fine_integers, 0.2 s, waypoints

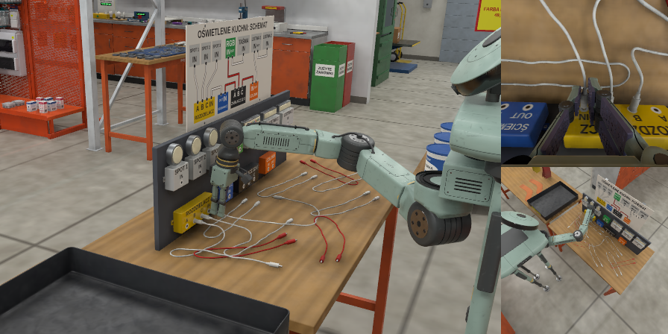R 862 -78 59, 15 0 -99, -3 100 0, 11. Base. Camera 118 1287 729, 40 -86 -32, -90 -44 3
86161,-7783,5881,-450,29942,13,1077,0,0,0

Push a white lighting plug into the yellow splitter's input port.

87159,-7838,5881,-434,29652,73,4,0,0,0
